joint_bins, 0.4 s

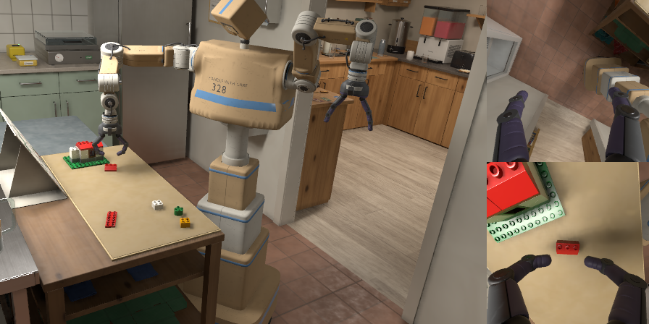R joints 92 58 -111 98 -71 -2 6, 360 -415 71, 0 0 -100, -55 84 0, 47, tips 0 -32 130, 0 31 131. L joints 137 -2 93 94 84 46 -94, 300 501 383, 0 0 -100, 0 -100 0, 126, tips 0 75 146, 0 -74 147. Torso joints 596. Base. Camera 1838 671 831, -87 -30 -38, -36 93 9

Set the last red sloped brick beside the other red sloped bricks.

122 125 127 126 132 124 131 94 128 128 128 128 128 128 128 128 128 128 128 128 128 255 128 128 128 128 128 128 128 128 128 128
